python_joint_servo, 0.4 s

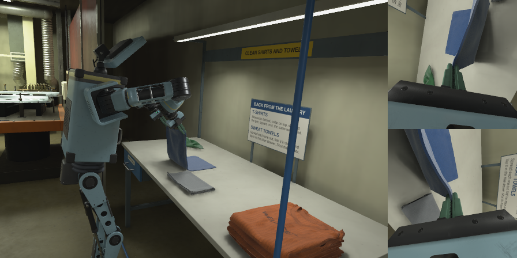R joints 115 31 -117 120 -127 69 11, 481 -116 1057, 62 1 -78, 78 -1 62, 3. L joints 89 47 -88 123 -132 67 168, 477 134 1058, 60 -25 -76, -79 0 -62, 3. Torso joints 517. Base. Camera -291 -1533 1404, 50 84 -20, 86 -50 6
right.servo_j([2.005, 0.533, -2.036, 2.089, -2.210, 1.204, 0.190])
right.gripper.move(0.003)
left.servo_j([1.547, 0.826, -1.528, 2.154, -2.297, 1.175, 2.930])
left.gripper.move(0.003)
torso.move(0.517)
base.move(0.000, 0.000, 0.000)

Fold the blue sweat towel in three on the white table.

right.servo_j([1.914, 0.525, -2.083, 2.188, -2.291, 1.243, 0.314])
right.gripper.move(0.000)
left.servo_j([1.257, 0.838, -1.369, 2.261, -2.421, 1.296, 2.929])
left.gripper.move(0.000)
